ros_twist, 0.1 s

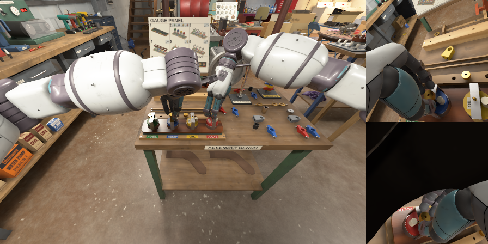R 691 -128 106, -3 4 -100, -80 60 5, 18, tips 21 39 153, 34 77 154, 9 77 154. L 686 45 106, 5 2 -100, -87 -50 -6, 20, tips 21 -38 153, 34 -77 155, 9 -78 154. Base. Head 0 43. Camera 262 0 449, 73 0 -68, 0 -100 0

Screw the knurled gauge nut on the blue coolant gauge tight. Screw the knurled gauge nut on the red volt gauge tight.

right_twist: {linear: {x: 0.000, y: 0.000, z: 0.000}, angular: {x: -0.01, y: 0.00, z: -0.19}}
right_gripper: {position: 0.010}
right_thumb: {thumb_x: 0.000, thumb_y: 0.000, thumb_z: 0.000}
right_index: {index_x: 0.000, index_y: 0.000, index_z: 0.000}
right_middle: {middle_x: 0.000, middle_y: -0.009, middle_z: 0.000}
left_twist: {linear: {x: 0.000, y: 0.000, z: 0.000}, angular: {x: 0.00, y: 0.02, z: -0.17}}
left_gripper: {position: 0.010}
left_thumb: {thumb_x: 0.000, thumb_y: -0.015, thumb_z: -0.001}
left_index: {index_x: -0.005, index_y: 0.013, index_z: 0.001}
left_middle: {middle_x: 0.000, middle_y: 0.013, middle_z: -0.003}
cmd_vel: {linear: {x: 0.000, y: 0.000}, angular: {z: 0.00}}
head: {pan: 0.00, tilt: 0.00}
